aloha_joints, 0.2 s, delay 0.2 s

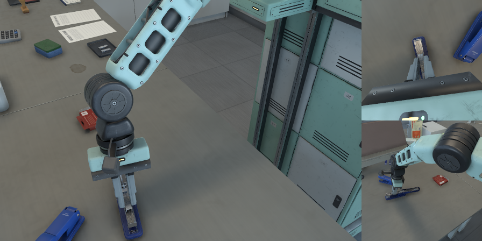R joints -31 74 -20 59 44 46 99, 838 185 50, 5 25 -97, 98 -22 0, 12. Torso joints 718. Camera 958 612 599, -39 -68 -62, -86 50 0
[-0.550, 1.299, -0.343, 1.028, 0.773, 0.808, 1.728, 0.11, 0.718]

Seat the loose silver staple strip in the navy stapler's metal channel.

[-0.550, 1.300, -0.342, 1.029, 0.773, 0.807, 1.728, 0.22, 0.718]
